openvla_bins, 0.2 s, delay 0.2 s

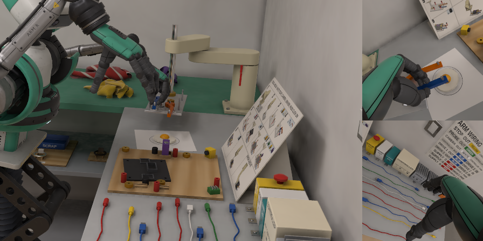R -117 -61 1215, -8 95 31, 99 9 -4, 96, tips 15 -12 123, 21 106 124, 4 106 125, -13 107 122, -28 104 102. L -88 -67 2100, -7 99 15, -99 -6 -9, 7, tips 15 -34 124, 23 -55 125, 7 -56 125, -10 -42 56, -22 -41 52. Base. Camera 713, 8 -95 -31

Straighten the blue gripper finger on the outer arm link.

128 128 128 128 128 128 255 128 128 128 128 128 128 128 128 128 128 128 128 128 128 128 126 129 129 131 139 130 0 128 128 128 128 128 128 128 128 128 128 128 128 128 128 128 128 128 128
